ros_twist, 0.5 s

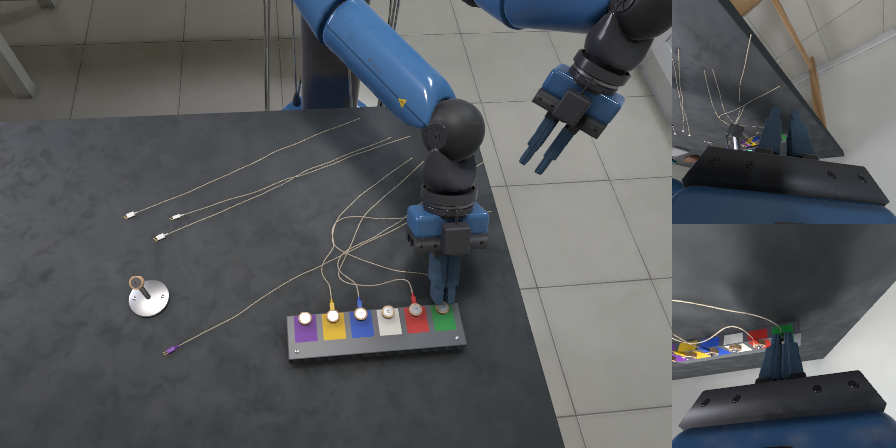R 656 180 41, 63 9 -77, -15 99 0, 5. L 475 306 115, 34 -26 -90, 59 81 0, 14. Camera 916 14 691, -48 2 -88, -5 100 5

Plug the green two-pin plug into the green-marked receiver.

right_twist: {linear: {x: 0.014, y: 0.000, z: -0.002}, angular: {x: 0.00, y: 0.00, z: 0.00}}
right_gripper: {position: 0.000}
left_twist: {linear: {x: 0.000, y: 0.000, z: 0.000}, angular: {x: 0.00, y: 0.00, z: 0.00}}
left_gripper: {position: 0.014}
